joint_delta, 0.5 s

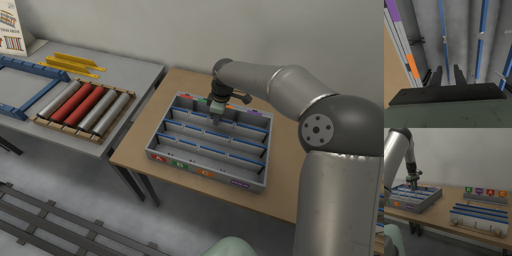R joints -48 45 27 78 -21 62 -51, 306 554 67, 0 0 -100, -78 -62 0, 28. Torso joints 438. Base. Camera -28 212 635, 32 50 -80, 84 -54 0

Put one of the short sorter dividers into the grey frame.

R533423478547548519606500 B500500500
